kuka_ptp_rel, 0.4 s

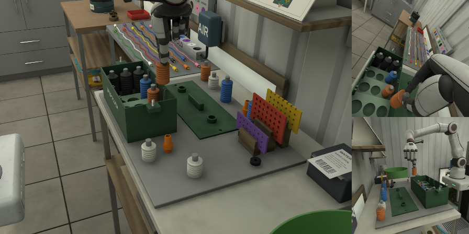R joints 3 15 89 17 87 -118, 610 123 247, 2 6 -100, 22 97 6, 2, tips 21 48 176, 23 79 178, 9 64 90, -14 61 79, -32 60 72. Torso joints 458. Base. Camera 321 -763 612, 30 80 -52, 94 -35 0

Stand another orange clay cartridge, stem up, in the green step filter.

PTP_REL {A1 -5.71, A2 -7.39, A3 10.94, A4 3.92, A5 -7.98, A6 4.72}
GRIP(0.0)
